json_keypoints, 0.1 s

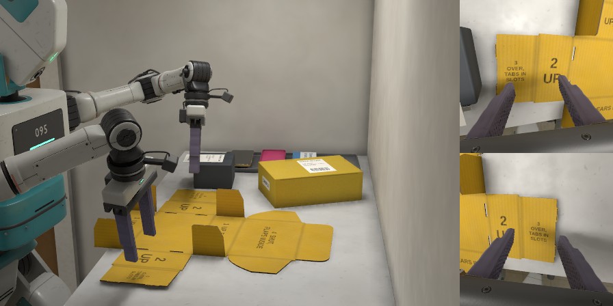R 504 -212 890, -4 28 -96, -4 -96 -28, 70. L 431 267 891, 4 -28 -96, 32 -91 28, 70. Base. Camera 1048 -1263 1411, -31 91 -28, 95 32 -1
{"right": {"points": [509.9, -245.4, 1005.3, 506.2, -168.9, 902.6, 502.8, -255.4, 877.7]}, "left": {"points": [425.8, 300.8, 1005.9, 445.3, 226.6, 903.1, 416.2, 308.2, 878.3]}, "base": [0.0, 0.0, 0.000]}

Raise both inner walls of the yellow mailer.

{"right": {"points": [512.6, -259.0, 999.7, 509.8, -180.3, 898.6, 504.0, -266.2, 872.1]}, "left": {"points": [424.5, 316.0, 999.9, 445.5, 239.7, 899.1, 414.2, 319.8, 872.2]}}
